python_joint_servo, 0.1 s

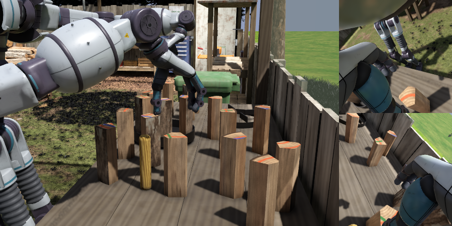R joints 38 62 -20 117 68 -75 12, 602 -333 1108, -3 4 -100, 91 43 -1, 91, tips 21 2 153, 30 113 155, 6 114 154. L joints 87 62 -76 76 114 -114 -122, 596 503 1116, 1 0 -100, 79 61 0, 91, tips 22 -2 153, 30 -113 154, 6 -114 154. Torso joints 560. Base. Camera 563 -1286 1344, 2 97 -26, 100 -2 -1
right.servo_j([0.662, 1.074, -0.348, 2.047, 1.187, -1.309, 0.201])
right.gripper.move(0.091)
right.move_thumb(0.021, 0.002, 0.153)
right.move_index(0.030, 0.113, 0.155)
right.move_middle(0.006, 0.114, 0.154)
left.servo_j([1.517, 1.087, -1.325, 1.321, 1.995, -1.988, -2.137])
left.gripper.move(0.091)
left.move_thumb(0.022, -0.002, 0.153)
left.move_index(0.030, -0.113, 0.154)
left.move_middle(0.006, -0.114, 0.154)
torso.move(0.560)
base.move(0.000, 0.000, 0.000)

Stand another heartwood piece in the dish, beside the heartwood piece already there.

right.servo_j([0.633, 1.096, -0.311, 2.054, 1.194, -1.301, 0.154])
right.move_index(0.030, 0.113, 0.154)
left.servo_j([1.519, 1.087, -1.324, 1.321, 1.994, -1.988, -2.137])
